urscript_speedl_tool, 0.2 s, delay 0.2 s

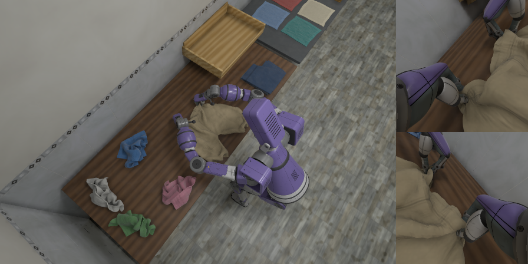R 36 1560 919, 0 100 0, -99 0 15, 0, tips 13 35 124, 21 48 125, 5 48 125, -12 47 122. L -102 1561 768, 0 100 0, 40 0 -91, 0, tips 15 -38 125, 22 -50 126, 2 -48 126, -12 -47 122. Base. Camera 1583, 2 91 41, 100 -2 0

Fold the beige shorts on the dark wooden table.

speedl(in_tool([-0.008, -0.037, -0.126, -0.10, 0.00, 0.28]), a=5) # right
rq_move(255) # right
set_thumb([0.000, 0.000, 0.000]) # right
set_index([0.000, 0.000, 0.000]) # right
set_middle([0.000, 0.000, 0.000]) # right
set_ring([0.000, 0.000, 0.000]) # right
speedl(in_tool([-0.003, 0.053, -0.126, 0.10, 0.00, -0.23]), a=5) # left
rq_move(255) # left
set_thumb([0.000, 0.000, 0.000]) # left
set_index([0.000, 0.000, 0.000]) # left
set_middle([0.000, 0.000, 0.000]) # left
set_ring([0.000, 0.000, 0.000]) # left
set_base([0.000, 0.000, 0.00])
